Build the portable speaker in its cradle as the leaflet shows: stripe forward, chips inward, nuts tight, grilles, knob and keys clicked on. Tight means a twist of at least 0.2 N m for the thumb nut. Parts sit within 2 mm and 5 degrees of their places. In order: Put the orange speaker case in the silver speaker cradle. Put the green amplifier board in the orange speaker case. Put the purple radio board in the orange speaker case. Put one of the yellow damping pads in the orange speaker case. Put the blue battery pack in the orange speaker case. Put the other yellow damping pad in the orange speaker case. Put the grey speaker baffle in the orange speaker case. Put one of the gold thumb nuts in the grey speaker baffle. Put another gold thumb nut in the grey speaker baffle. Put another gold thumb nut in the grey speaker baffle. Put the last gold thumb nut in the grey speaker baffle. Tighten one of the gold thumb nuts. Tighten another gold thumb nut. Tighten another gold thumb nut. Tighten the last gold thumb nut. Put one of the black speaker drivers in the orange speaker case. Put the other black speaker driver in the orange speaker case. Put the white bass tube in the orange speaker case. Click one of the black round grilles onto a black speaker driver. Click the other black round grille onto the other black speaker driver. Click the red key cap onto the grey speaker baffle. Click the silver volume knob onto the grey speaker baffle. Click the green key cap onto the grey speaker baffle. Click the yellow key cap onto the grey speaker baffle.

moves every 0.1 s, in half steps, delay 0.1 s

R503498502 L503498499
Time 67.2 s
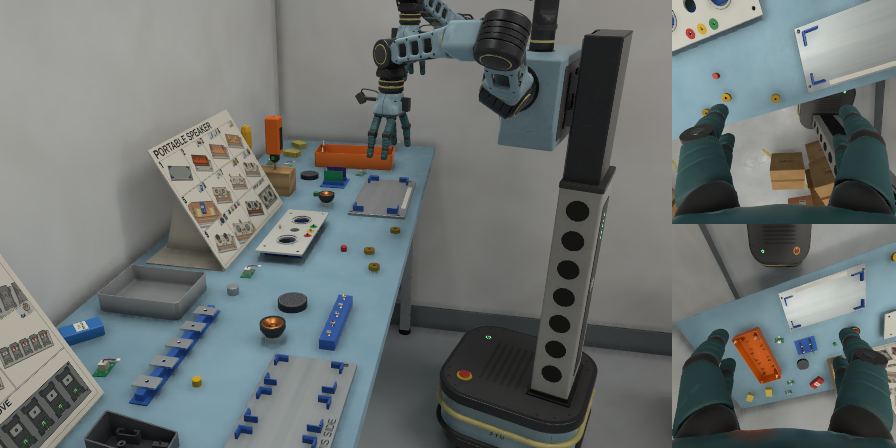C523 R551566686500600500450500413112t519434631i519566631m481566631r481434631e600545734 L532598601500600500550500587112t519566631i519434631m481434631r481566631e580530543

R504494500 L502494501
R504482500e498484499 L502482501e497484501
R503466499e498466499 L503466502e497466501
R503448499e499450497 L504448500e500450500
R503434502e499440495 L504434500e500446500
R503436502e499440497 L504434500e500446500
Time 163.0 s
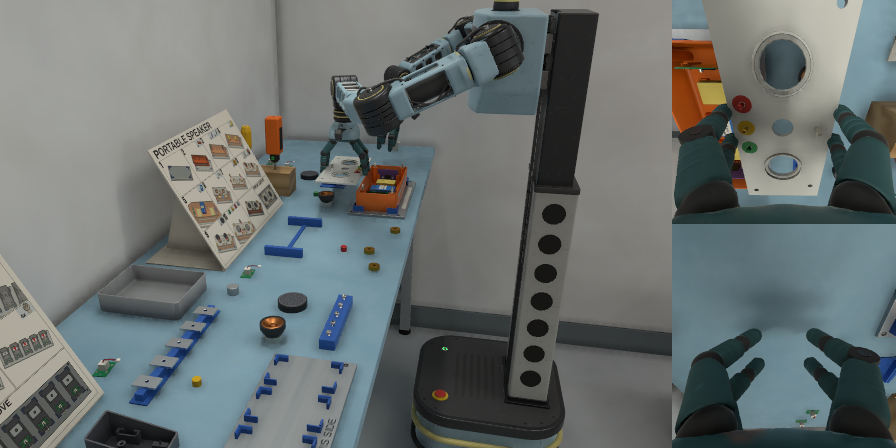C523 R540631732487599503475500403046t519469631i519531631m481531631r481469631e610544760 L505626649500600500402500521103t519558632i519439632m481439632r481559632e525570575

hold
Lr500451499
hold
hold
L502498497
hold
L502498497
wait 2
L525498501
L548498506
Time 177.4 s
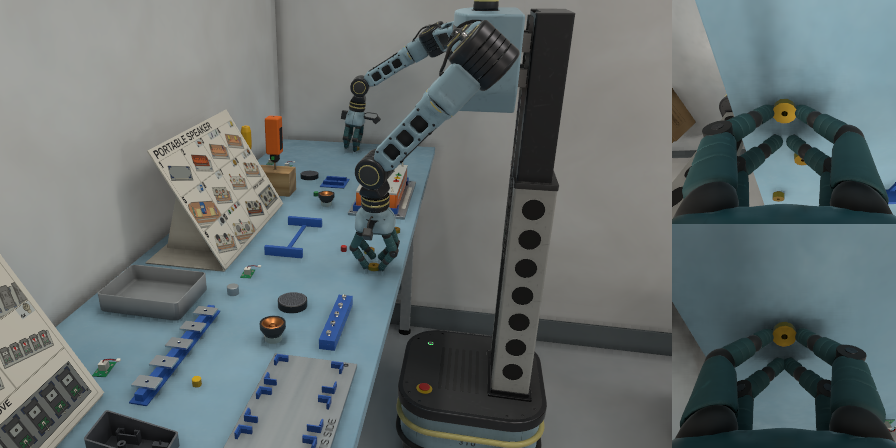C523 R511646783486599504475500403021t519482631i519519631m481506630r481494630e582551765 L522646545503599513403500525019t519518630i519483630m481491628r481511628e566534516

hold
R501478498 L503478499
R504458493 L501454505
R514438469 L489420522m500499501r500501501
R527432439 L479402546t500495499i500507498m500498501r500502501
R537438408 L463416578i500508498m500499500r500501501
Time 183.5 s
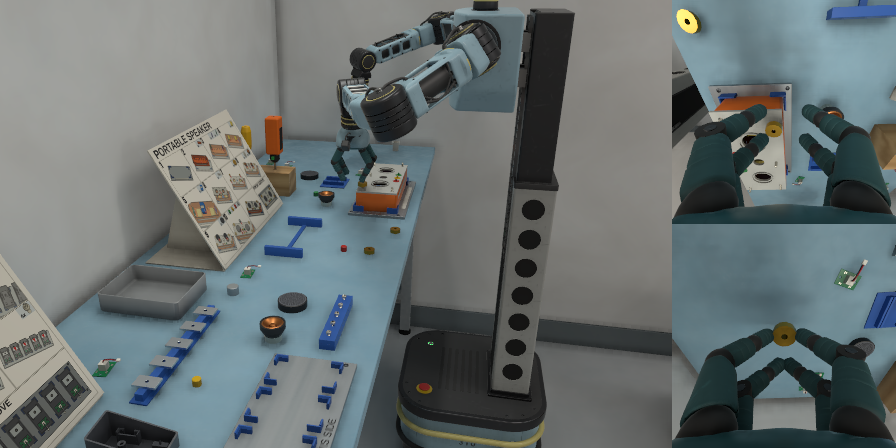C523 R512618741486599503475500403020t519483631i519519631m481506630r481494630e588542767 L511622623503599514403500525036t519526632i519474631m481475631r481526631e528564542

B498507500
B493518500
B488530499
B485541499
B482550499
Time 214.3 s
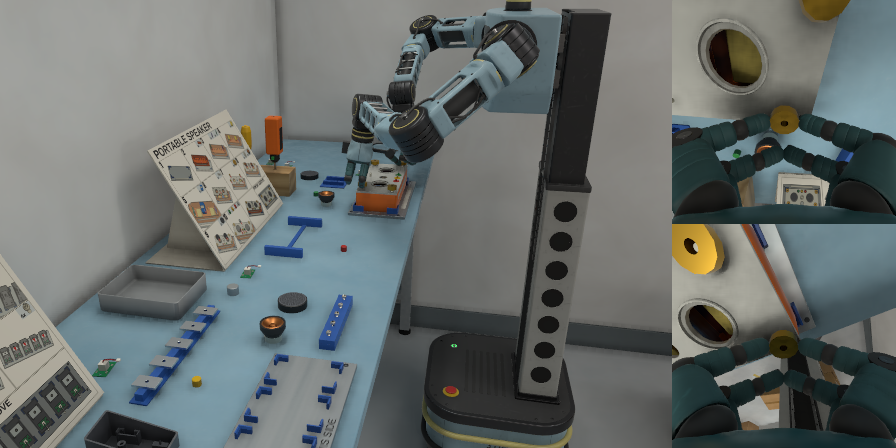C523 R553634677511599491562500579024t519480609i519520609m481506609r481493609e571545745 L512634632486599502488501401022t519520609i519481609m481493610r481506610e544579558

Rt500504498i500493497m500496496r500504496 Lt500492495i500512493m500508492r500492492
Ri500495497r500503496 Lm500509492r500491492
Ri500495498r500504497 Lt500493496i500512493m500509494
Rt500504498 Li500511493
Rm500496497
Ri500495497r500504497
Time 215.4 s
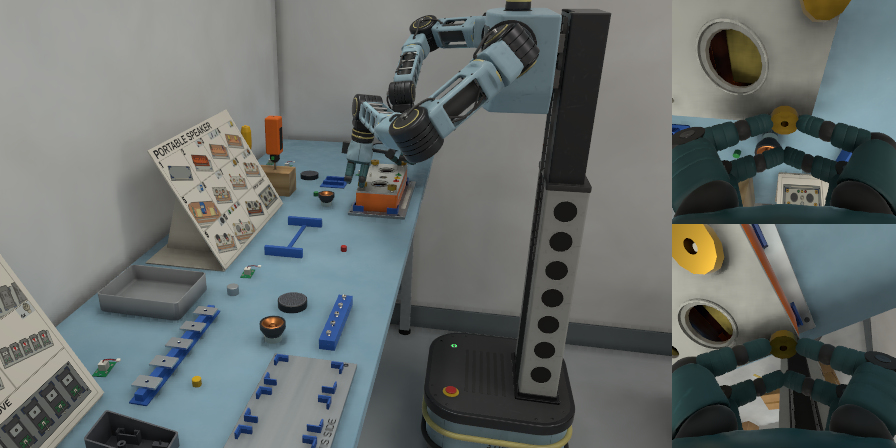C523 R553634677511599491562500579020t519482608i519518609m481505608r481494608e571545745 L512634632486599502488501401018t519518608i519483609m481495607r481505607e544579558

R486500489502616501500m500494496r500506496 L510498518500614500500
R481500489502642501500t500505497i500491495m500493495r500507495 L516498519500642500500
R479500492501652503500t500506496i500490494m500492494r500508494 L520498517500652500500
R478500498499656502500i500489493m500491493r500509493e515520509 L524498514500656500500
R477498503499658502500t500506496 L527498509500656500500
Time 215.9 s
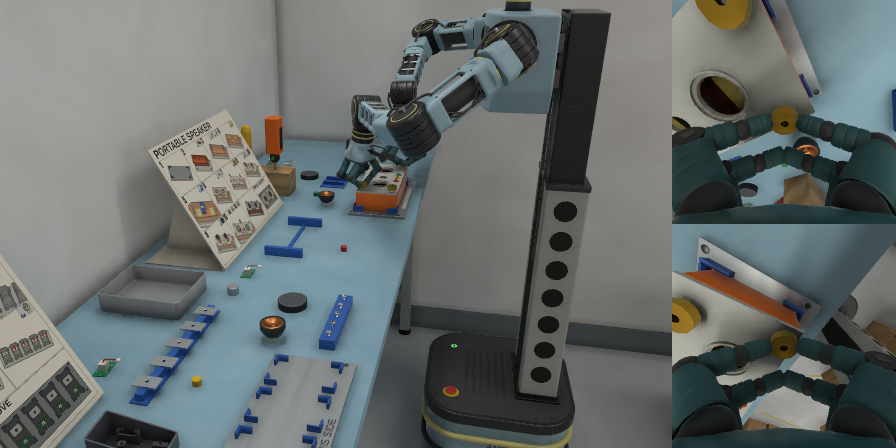C523 R550634675503599487598500518019t519483608i519518609m481505608r481494608e574548747 L514634635491599511425500434018t519518608i519483609m481495607r481505607e542575556

R479498508499658502500t500507496i500489493m500491493r500509493 L528498503502656501500
R481498512500658500500 L529498499502656501500
R485498517500658500500 L527498493502656501500
R490498520500658500500 L526498488500656500500
R494498522501658503500e505528496 L522498483500656500500
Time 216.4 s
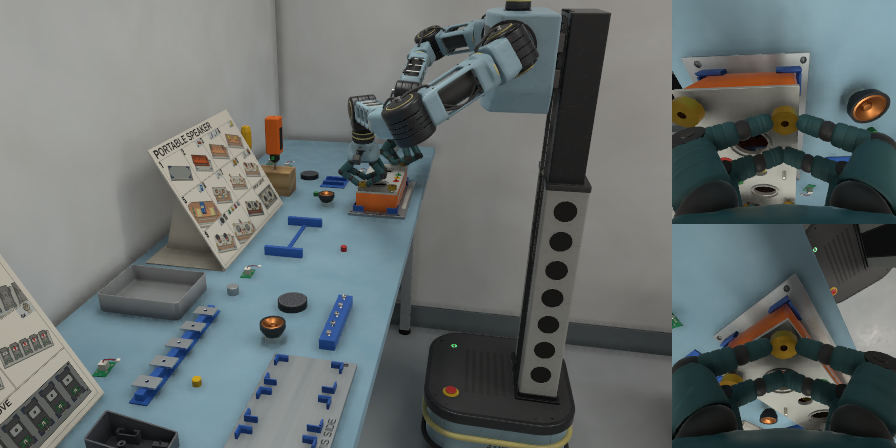C523 R545634677490599492561500421018t519483608i519517608m481505608r481494608e577553748 L519634636505599513407500536018t519518608i519483609m481495607r481505607e539571556

R498498522501658503500e501526494 L518498478500656500500
R504498524501656503500e502528492 L513498475500656500500
R510500522500656500500e503530490 L508498475500658500500
R514500520500658500500e505532491 L502498473500658500500
R519498516500658500500e504532489 L497498475500658500500
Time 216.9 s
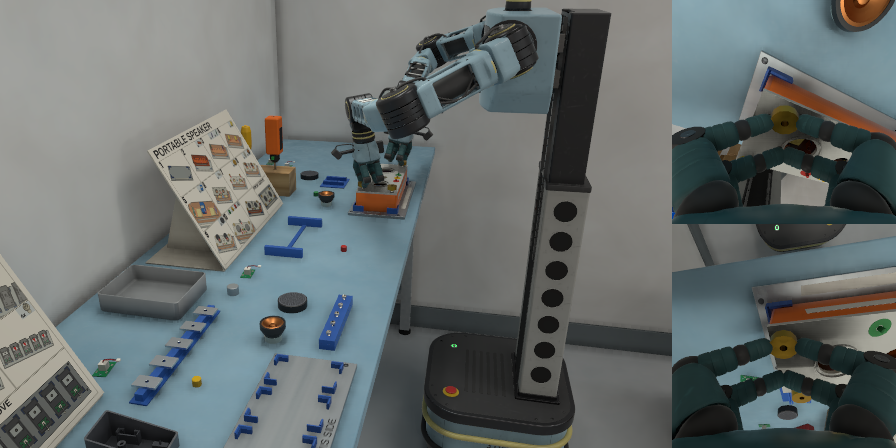C523 R544634682488599506458500409018t519483608i519517608m481505608r481494608e578559748 L523634631514599502488500599018t519518608i519483609m481495607r481505607e536566558

R522498513502658501500e506532490 L491498476500656500500
R524498507502658501500e508532491 L487498478498656499500
R527500502502658501500e510532492 L483498482498656499500
R525500497500658500500 L479498488500658500500
R526500492500658500500 L476500493500658500500
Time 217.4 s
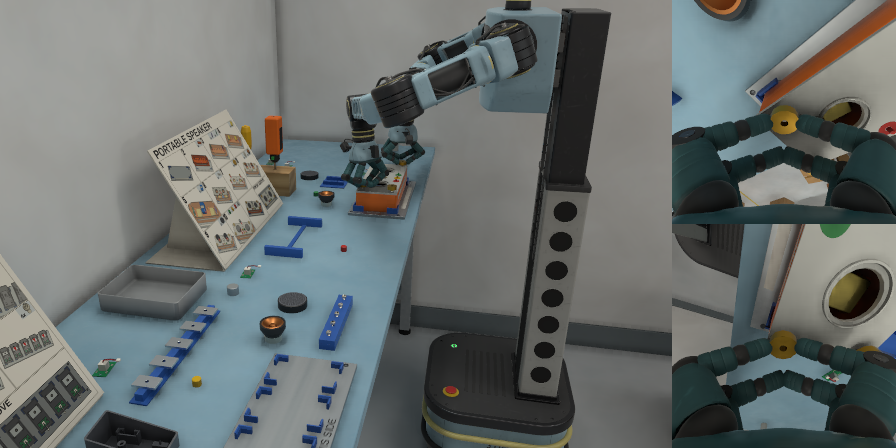C523 R548634685499599514400500497018t519483608i519517608m481505608r481494608e580566746 L520634626508599488583500556018t519517608i519483609m481495607r481505607e533561560

R524498487500656500500 L477500500500658500500
R520500482501656498500e519532495 L476498504499658502500
R517500480501656498500e518526497 L478498510500658500500
R512500477500658500500 L482498515500658500500
R508498479502632501500 L486498515500630500500
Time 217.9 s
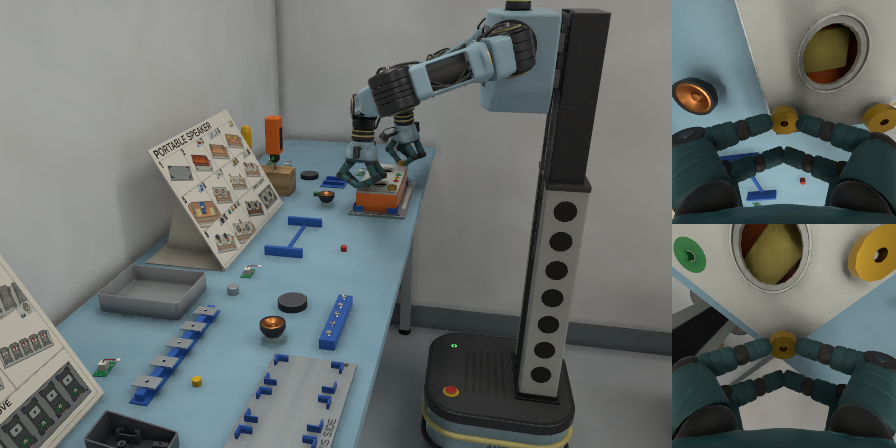C523 R553634683512599506451500587018t519483608i519517608m481505608r481494608e584572745 L515634626493599488588500452018t519517608i519483609m481495607r481505607e532557561

R504498486500586500500 L494498510502584501500
hold
R502500497
hold
L503498499499502502500
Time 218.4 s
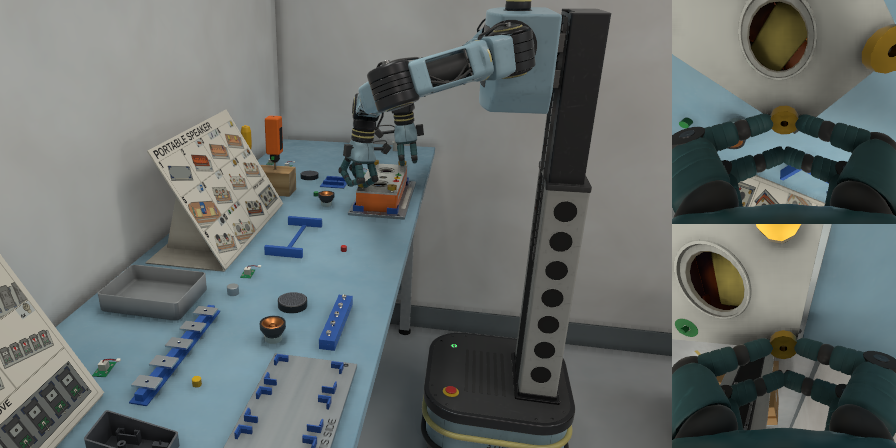C523 R554634680514599498508500600018t519483608i519517608m481505608r481494608e587575745 L513634628488599494547500412018t519517608i519483609m481495607r481505607e531554561

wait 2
Rt500505497i500492495m500493495r500507495 L503500499500500500500t500495498i500509494m500506496r500494496
Rt500502499i500497498m500498498r500502498 Lt500498499i500503498m500502498r500498498
Rt500499500i500501500m500501500r500499500 Lt500501500i500499500m500499500r500501500
Rt500497500i500503500m500503500r500497500 Lt500503500i500497500m500497500r500503500
Rt500495500i500505500m500505500r500495500 Lt500505500i500495500m500495500r500505500
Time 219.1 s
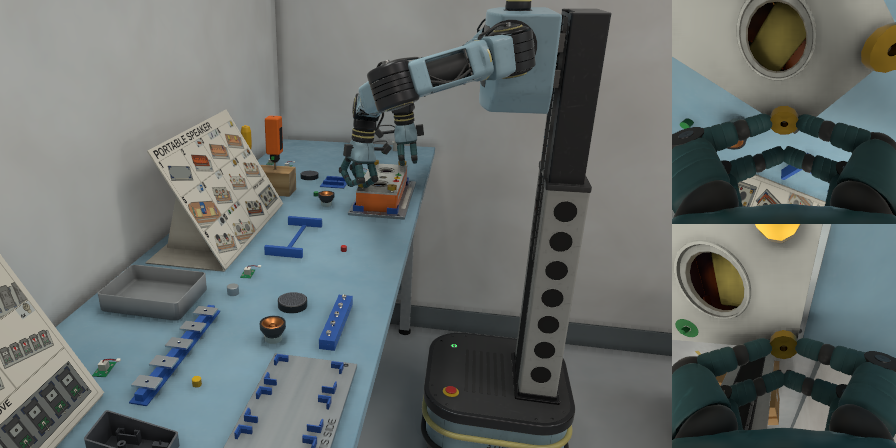C523 R554634680514599498508501600020t519482608i519518608m481506608r481493608e587575745 L513634628487599493546500411020t519518608i519482609m481494608r481506608e531554561

Rt500491503i500509503m500518501r500483501 Lt500509503i500491502m500483501r500517501
Rt500493503r500484501 L501498498t500507502r500517501
Rt500497501i500503501r500487501 Lt500503500i500497500m500487501r500513501
Lm500493501r500507501
Rt500501499m500503500 Lt500499499i500501499
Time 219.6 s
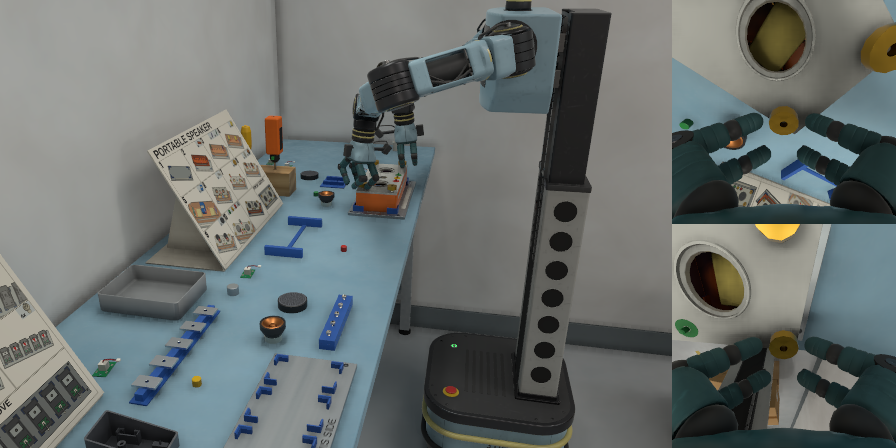C523 R554634680514599498508501600037t519473611i519526611m481522609r481478609e587575745 L513634628487599493546500411036t519526610i519474610m481478609r481522609e531554561

R502498501500492500500 L503498499500492500500
R500496507500452500500r500499500 L506496494500454500500
R498494515500406500500 L513494487500408500500
R495494520500372500500e474472501 L518494485500374500500
R492496521502356501500 L523496486500358500500
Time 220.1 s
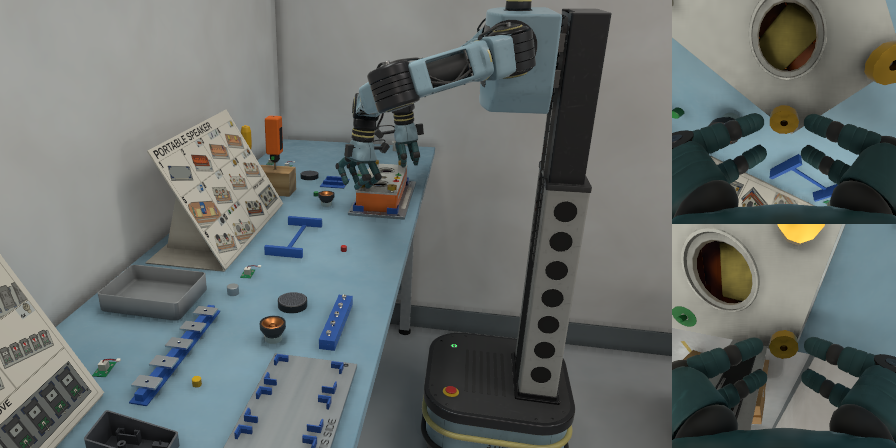C523 R553634681514599501487501599035t519474610i519525610m481525609r481475610e586574745 L513634627489599491564500423034t519525609i519475609m481475610r481525610e531555561

R487498518500350500500 L527498490500352500500
R484498516500348500500 L527498493499350502500
R479498511501346498500e478468501 L528500500499348502500e504520500
R477498507500346500500e480466502 L527500505500348500500e505518499
R476498502500348500500e482466503 L526500511500350500500
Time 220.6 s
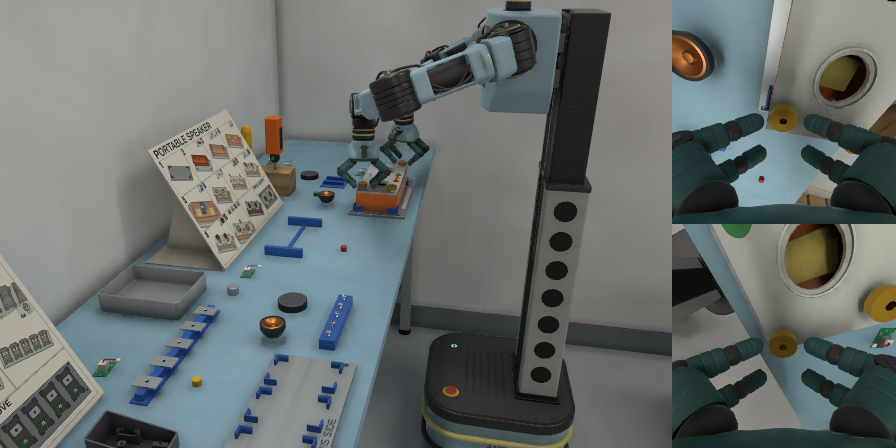C523 R550634685505599512408500540035t519474610i519525610m481525609r481475610e581568746 L518634626502599486599500514034t519525609i519475609m481475610r481525610e533559561

R477498496500348500500e485468505 L523498516500350500500
R478498489500348500500e488470504 L519498519500350500500
R480498486500346500500e490468505 L515498521500348500500
R484498481500346500500e491468507 L509500524500348500500
R489498479500348500500e493468508 L503500525500348500500
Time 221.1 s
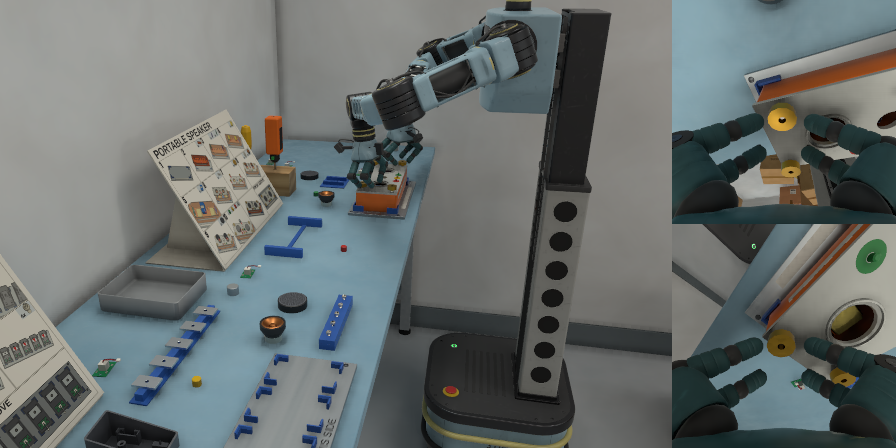C523 R545634684492599511421500439035t519474610i519525610m481525609r481475610e578562747 L523634629513599495537500593034t519525609i519475609m481475610r481525610e534563559

R493500477500348500500e494470506 L497500524500350500500
R498500476500348500500e494470506 L493500524500350500500
R504498474500346500500e494470506 L489498522500350500500
R508498475499346502500e493470503 L484498519500348500500
R513498478499346502500 L481498512502348501500
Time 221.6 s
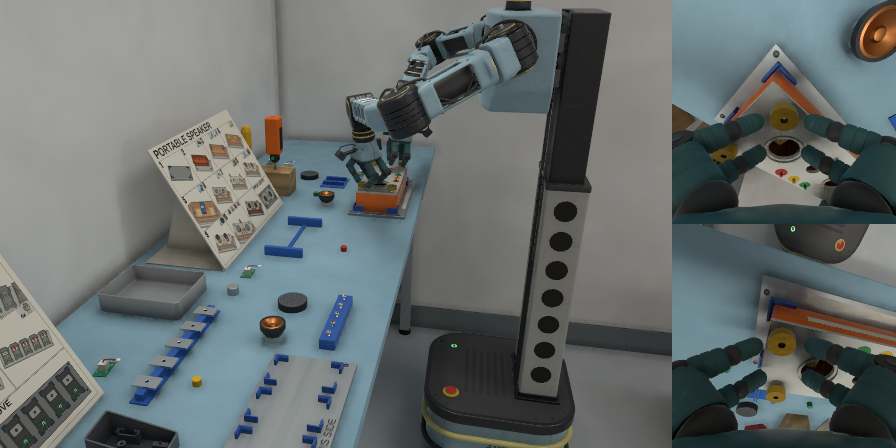C523 R543634679487599498516500401035t519474610i519525610m481525609r481475610e577556748 L522634634511599508438500578034t519525609i519475609m481475610r481525610e537567557

R519498481500348500500 L479500508502348501500
R523498486500348500500 L477500503502350501500
R523498488500348500500 L478500498500350500500
R526500495498346499500 L476498493500350500500
R526500499498346499500e483474490 L479500488500348500500
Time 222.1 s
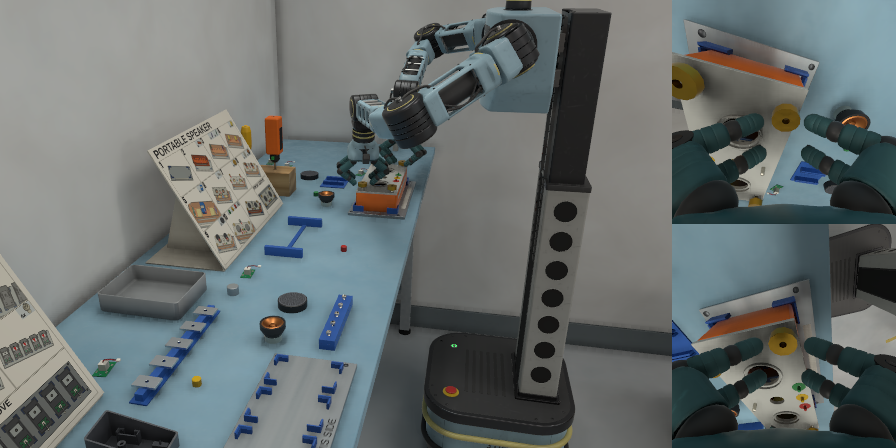C523 R547633675495599487594500466035t519474610i519525610m481525609r481475610e575550748 L517634636498599514401500484034t519525609i519475609m481475610r481525610e540572556

R525502506498346499500e480476486 L481502484502348501500
R523504509500354500500e480480486 L485504482501356503500
R516504508500394500500e486488489 L490504485501396503500
R510502506 L498502492500442500500
R506500501500476500500 L500500496500476500500
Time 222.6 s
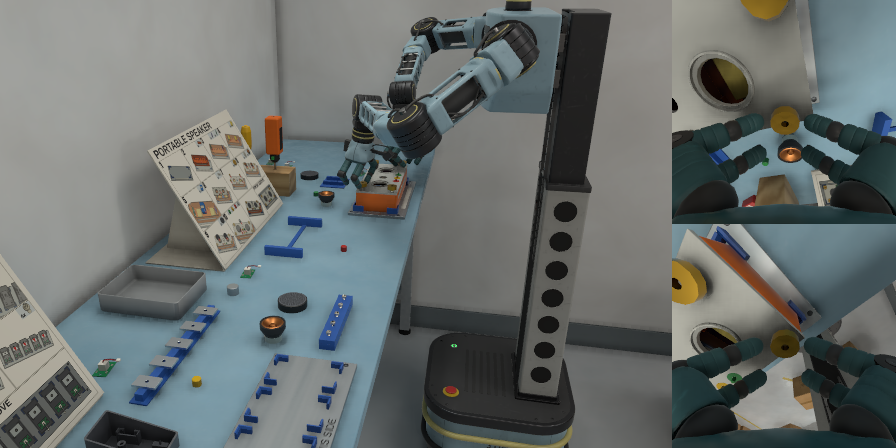C523 R552634676508599489579500561035t519474610i519525610m481525609r481475610e572546746 L513634633487599506459500409034t519525609i519475609m481475610r481525610e543577557

hold
hold
hold
hold
Rt500504499i500496499m500495500r500504500 Lt500495500i500505499m500504499r500496499
hold
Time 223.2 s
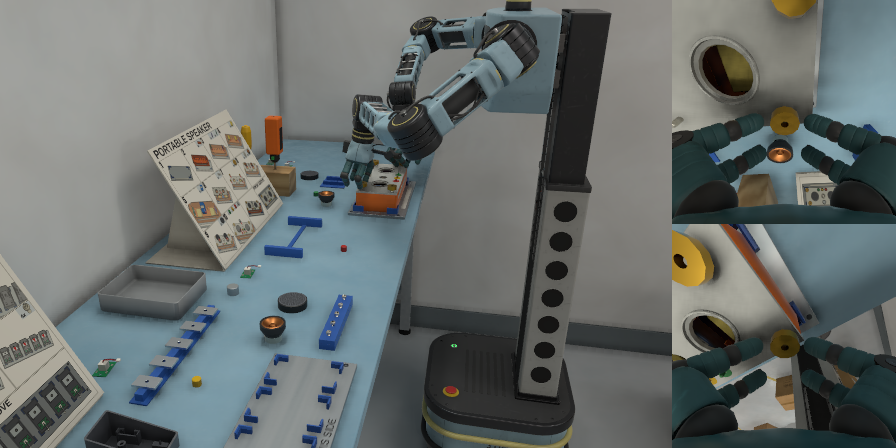C523 R552634676510599490572500569035t519474610i519525610m481525609r481475610e572546745 L513634632487599505469500405034t519525609i519475609m481475610r481525610e543578557

Rr500504499 Lt500495500i500505500m500504500
Rt500505500i500495500m500495500r500505500 Lt500495500i500505500m500505500r500495500
Rt500505500i500495500m500495500r500505500 Lt500495500i500505500m500505500r500495500
Rt500505500i500495500m500495500r500505500 Lt500500499i500505500m500505500r500495500
Rt500505500i500500499m500495500r500505500 Lt500501500i500500499m500505500r500495500
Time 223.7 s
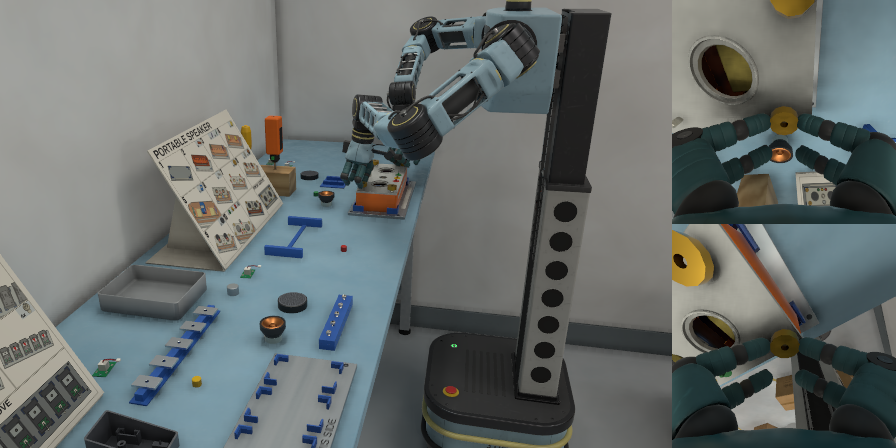C523 R552634676510599490572500569022t519481609i519520610m481518609r481481609e572546745 L512634632487599505469500405020t519518610i519481609m481481609r481519609e543578557

Rt500500499m500495500r500505500 Li500499499m500505500r500495500
Rt500499499m500495500r500505500 Lm500505500r500495500
Rm500495500r500505500 Lm500505500r500495500
Rm500495500r500505500 Lm500505500r500495500
Rm500495500r500505500 Lm500505500r500495500
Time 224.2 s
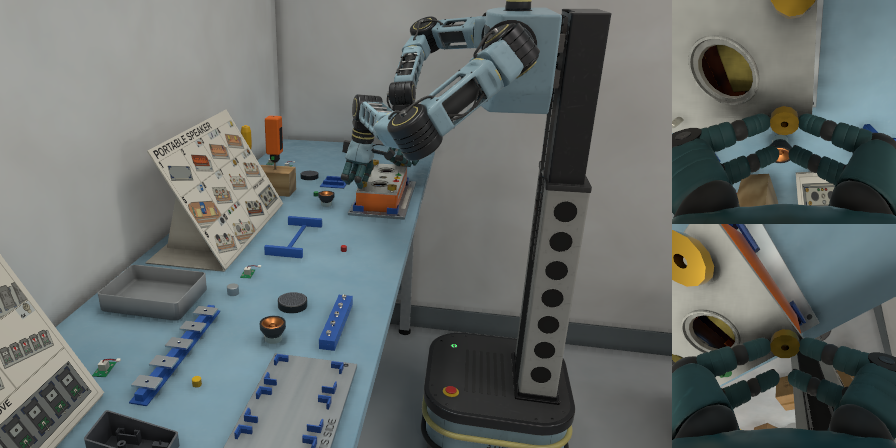C523 R552634676510599490572500569023t519481609i519520609m481511609r481488609e572546745 L512634632487599505469500405023t519520610i519481609m481488609r481512609e543578557

Rm500495500r500505500 Lm500505500r500495500
Rm500495500r500505500 Lm500505500r500495500
Rt500502499i500497499m500498498r500502498 Lt500498499i500502500m500501499r500499499
Rt500505497i500493496m500495495r500505495 Lt500495497i500506497m500504496r500496496
Rt500507495i500489493m500491491r500509491 Lt500492495i500510494m500508492r500492492
Rt500507496i500489493 Lt500492495i500511493m500509492r500491492
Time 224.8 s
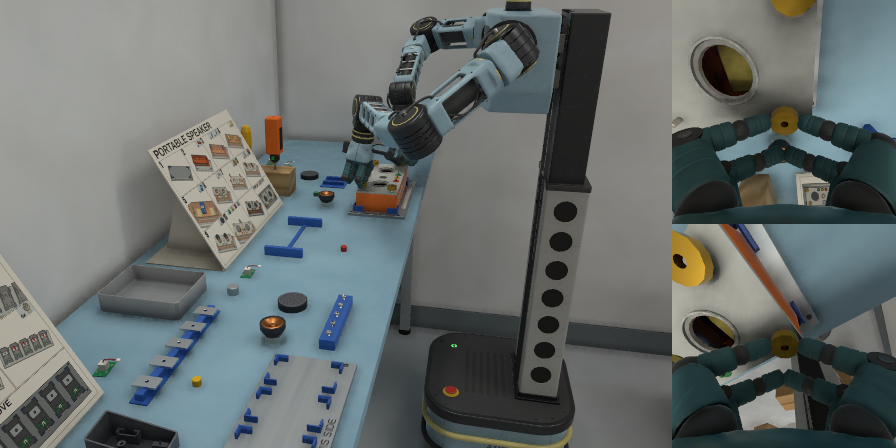C523 R552634676510599490572500569020t519483608i519519608m481506608r481494608e572546745 L512634632487599505469500405020t519518609i519482608m481494608r481507608e543578557

Rm500491493r500509493 Lr500491494
Ri500489494 Lt500493496m500508494
Rt500506497 Li500510494
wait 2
R493498496500548500500 L508498507500546500500
R486498492500594500500 L511498513500594500500
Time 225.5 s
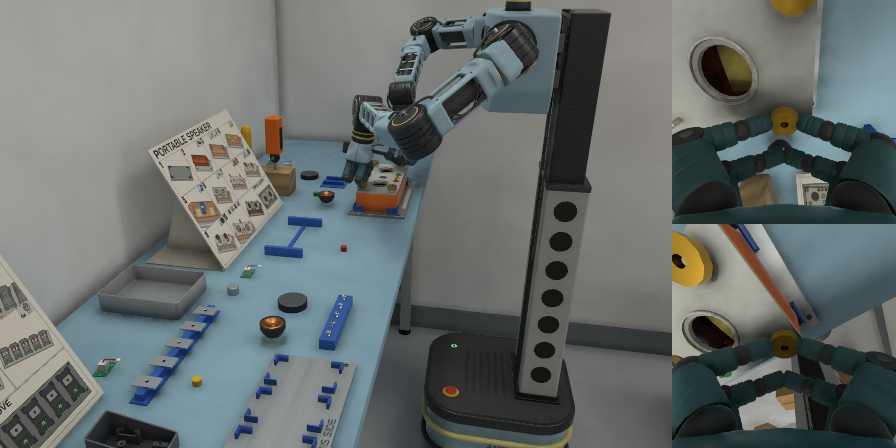C523 R552634676510599490572500569018t519483608i519518608m481505607r481494607e572546746 L512635632487599505469500405018t519517608i519483608m481495607r481505607e543578557

R479498492500632500500 L516498516500630500500
R478498494502646501500 L521498515500644500500
R477498500502652501500e514520508 L524498510500650500500
R476498504500652500500e512516507 L526498507500652500500
R478498510499654502500 L528498500500652500500
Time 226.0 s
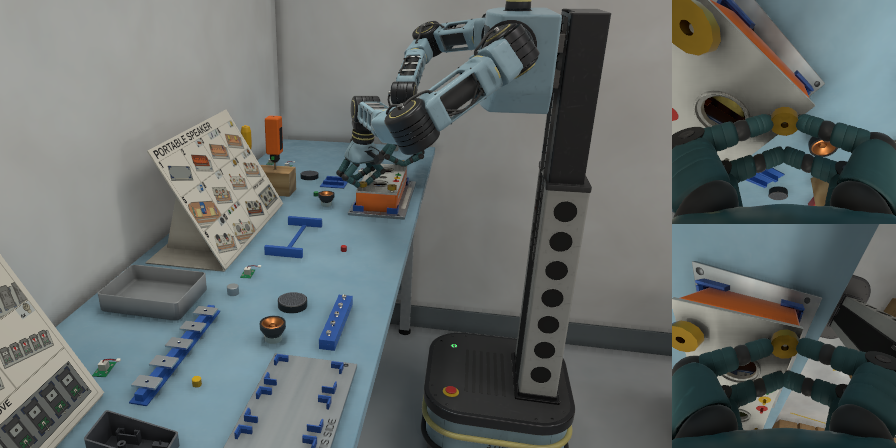C523 R547634675498599487599500485018t519484608i519518608m481505607r481494607e575550748 L516635636496599513406500466018t519517608i519483608m481494607r481505607e541573556

R482498515499654502500 L526498495500652500500
R486498520502654501500 L525498489500652500500
R489498522500654500500 L523498486501650498500
R494498525500654500500 L520498482501650498500
R499498525501654503500e505526496 L516498477501650498500
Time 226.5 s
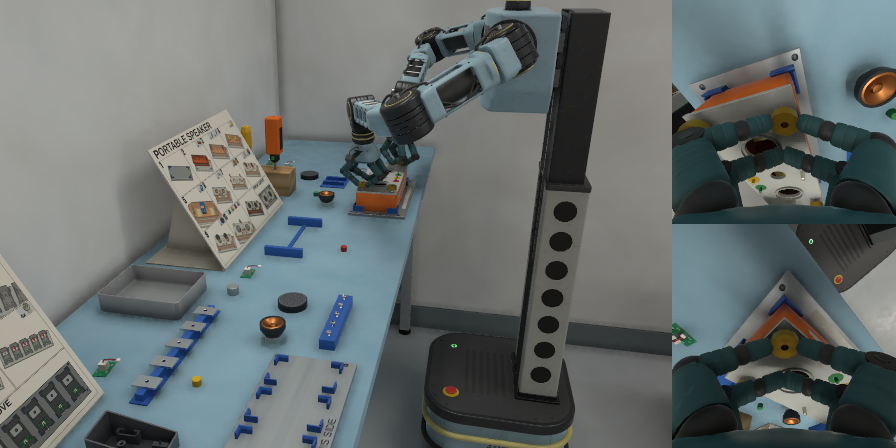C523 R544634678488599494544500410018t519484608i519518608m481505607r481494607e577555748 L520635635508599511418500557018t519517608i519483608m481494607r481505607e538569556

R506498525502652501500e503526495 L512498477500652500500
R511498525502652501500e502526492 L507498474500652500500
R515500521500652500500e506530494 L499498474500652500500
R519500519502654501500e507532492 L497498475500652500500
R524498514502654501500e507530492 L490498478500652500500
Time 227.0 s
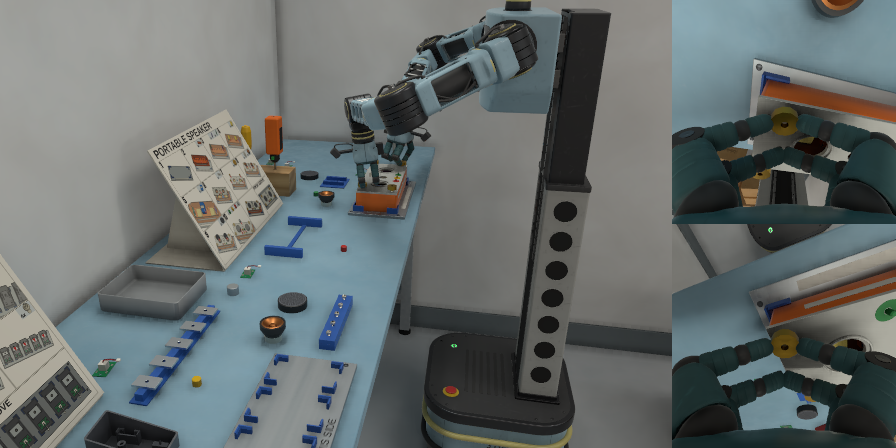C523 R544635684489599508442500418018t519484608i519518608m481505607r481494607e578560747 L522635630514599498510500600018t519517608i519483608m481494607r481505607e535565559

R527498509502654501500e510532492 L486498480500652500500
R528500503502652501500e511532493 L481498484500652500500
R527500498500652500500e513532494 L479498488500652500500
R527500493500654500500e515530495 L478498494500650500500
R526500488502654501500 L478498498498650499500
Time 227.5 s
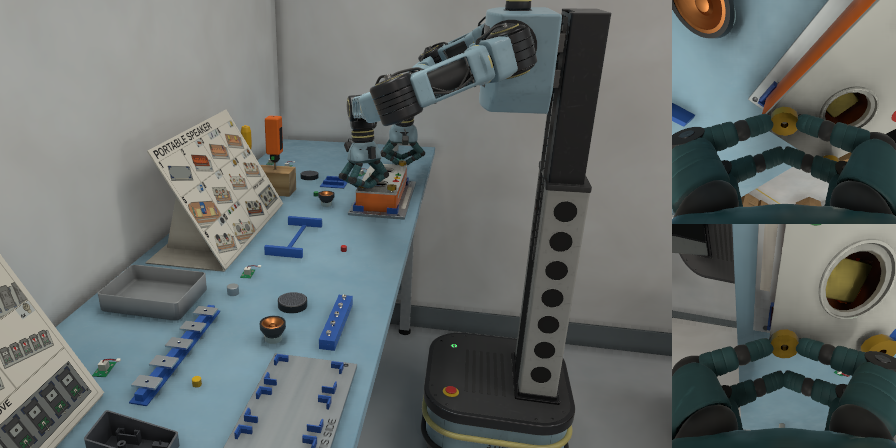C523 R549635686502599514401500511018t519484608i519518608m481505607r481494607e580567746 L519635626505599487592500540018t519517608i519483608m481494607r481505607e533561561

R522498483502654501500 L479498504498652499500
R518500478502652501500 L480500509500652500500
R513500475500652500500e523528497 L483498513500652500500
R508500475500646500500e522524499 L486498515500644500500
R504500481500606500500 L493498512500604500500
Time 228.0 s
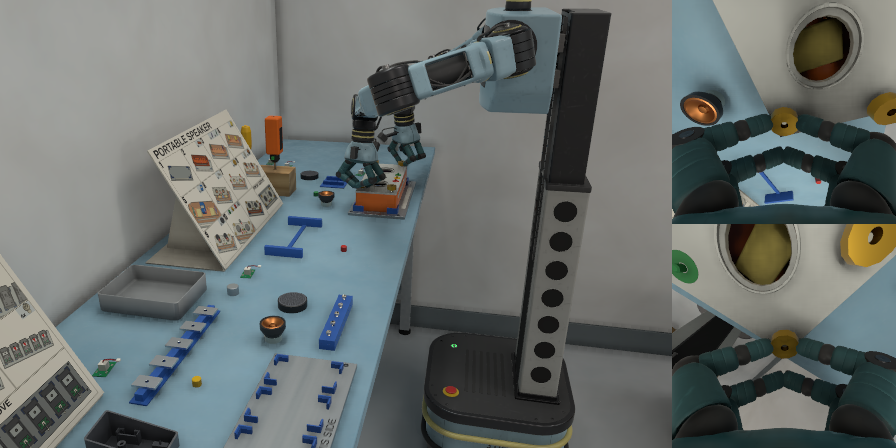C523 R553635682513599505462500593018t519484608i519518608m481505607r481494607e585573745 L514635627491599489580500440018t519517608i519483608m481494607r481505607e531556561

R503500490500560500500 L498498508500560500500
hold
hold
hold
hold
